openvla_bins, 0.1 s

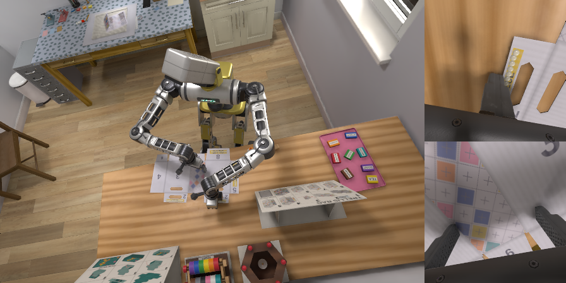R -94 141 1259, 16 43 89, -91 -28 30, 110. L 17 313 1149, 14 59 80, 8 -81 58, 0. Base. Camera 1178, -16 -43 -89

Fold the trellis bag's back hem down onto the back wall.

128 128 128 128 128 128 255 127 123 124 128 128 128 0 128 128 128
